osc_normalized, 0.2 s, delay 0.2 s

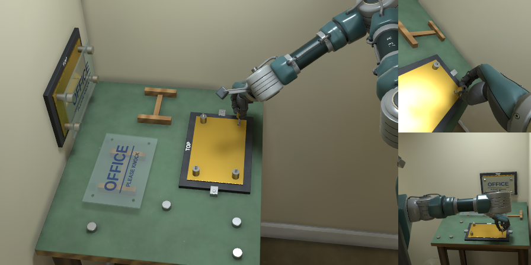R 261 -566 918, 0 0 -100, 4 -100 0, 10, tips 15 34 125, 24 58 125, 6 59 125, -10 42 56, -22 41 51. Base. Camera 597 399 1919, -15 -67 -73, -98 21 1

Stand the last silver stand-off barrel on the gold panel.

[0.001, -0.001, -0.013, 0.000, 0.000, 0.000, 1.00, 0.000, 0.000, 0.000, 0.000, 0.000, 0.000, 0.000, 0.000, 0.000, 0.000, 0.000, 0.000, 0.000, 0.000, 0.000, 0.000, 0.000, 0.000]
